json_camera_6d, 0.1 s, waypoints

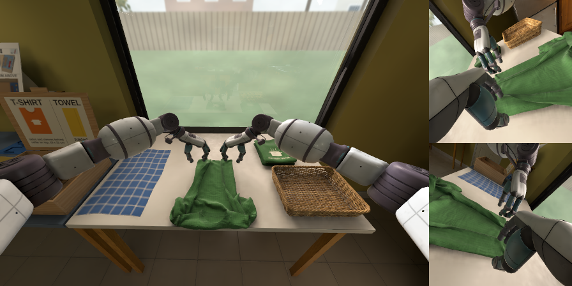R 96 86 777, -4 82 57, -96 -18 20, 46, tips 21 25 153, 30 91 155, 6 91 154. L -91 85 779, 3 83 56, -97 15 -18, 46, tips 21 -25 153, 30 -91 155, 6 -91 154. Base. Head 0 35. Camera 581, 0 -82 -57
{"right": {"position": [0.096, 0.086, 0.777], "rotation": [-0.263, 0.540, -0.800, -0.964, -0.179, 0.196], "gripper": 0.046, "thumb": [0.021, 0.025, 0.153], "index": [0.030, 0.091, 0.155], "middle": [0.006, 0.091, 0.154]}, "left": {"position": [-0.091, 0.085, 0.779], "rotation": [0.232, 0.539, -0.810, -0.972, 0.153, -0.176], "gripper": 0.046, "thumb": [0.021, -0.025, 0.153], "index": [0.030, -0.091, 0.155], "middle": [0.006, -0.091, 0.154]}, "base": [0.000, 0.000, 0.000], "head": [0.000, 0.609]}

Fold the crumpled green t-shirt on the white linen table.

{"right": {"position": [0.088, 0.074, 0.822], "rotation": [-0.280, 0.550, -0.787, -0.960, -0.170, 0.223], "gripper": 0.046, "thumb": [0.021, 0.025, 0.153], "index": [0.030, 0.091, 0.154], "middle": [0.006, 0.091, 0.155]}, "left": {"position": [-0.083, 0.075, 0.824], "rotation": [0.249, 0.548, -0.798, -0.968, 0.144, -0.203], "gripper": 0.046, "thumb": [0.021, -0.025, 0.153], "index": [0.030, -0.091, 0.155], "middle": [0.006, -0.091, 0.154]}, "base": [-0.001, 0.001, 0.000], "head": [-0.009, 0.609]}
